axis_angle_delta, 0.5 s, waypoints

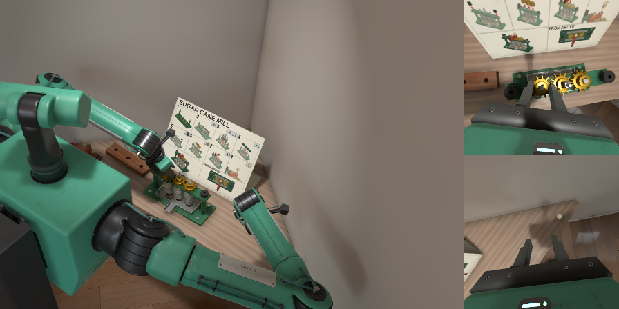R 488 -402 172, 29 -30 -91, -72 -69 0, 41. L 553 50 138, 39 -13 -91, -30 -95 0, 33. Base. Camera -395 -699 1443, 63 33 -71, 54 -84 8

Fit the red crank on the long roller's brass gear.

right position: 0.0 0.0 0.0
left position: 0.0 0.3 1.4; rotation: 0.20 0.27 0.94 0.3; gripper: 3.9
base: 0.0 0.0 0.0
